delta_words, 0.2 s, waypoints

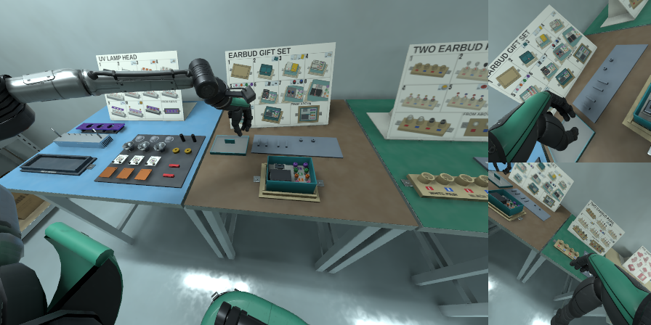R 471 187 -42, 0 100 0, 15 0 99, 96, tips 15 -12 123, 21 106 124, 4 106 125, -13 107 122, -28 104 102. L -30 319 452, 0 100 -1, -51 -1 -86, 18, tips 16 -31 123, 23 -64 125, 6 -65 125, -10 -40 66, -21 -39 59. Base. Camera 422, -6 72 69, 100 8 0

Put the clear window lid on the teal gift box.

R right 0t500500500i500500500m500500500r500500500l500500500 L left 20 away 21 ccw 9 open 6t499504501i500498500m500498501r500500501l500500501 B500500500
